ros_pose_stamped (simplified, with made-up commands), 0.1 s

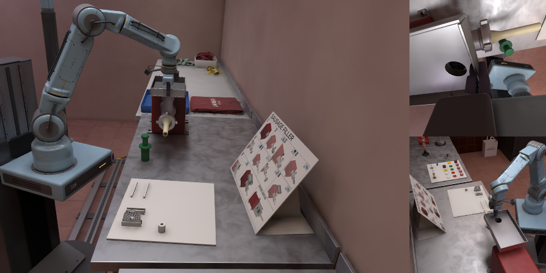R 383 352 1096, 0 0 -100, 38 -93 0, 2. Base. Camera 951 -896 1487, -27 88 -39, 94 32 7
pose: {position: {x: 0.3829, y: 0.3522, z: 1.0960}, orientation: {x: -0.981, y: -0.192, z: 0.001, w: 0.001}}
gripper: {position: 0.0023}
base: {forward: 0.0000, left: 0.0000, turn_left: 0.000}

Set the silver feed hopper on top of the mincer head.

pose: {position: {x: 0.3831, y: 0.3526, z: 1.0854}, orientation: {x: -0.981, y: -0.193, z: 0.002, w: 0.009}}
gripper: {position: 0.0000}
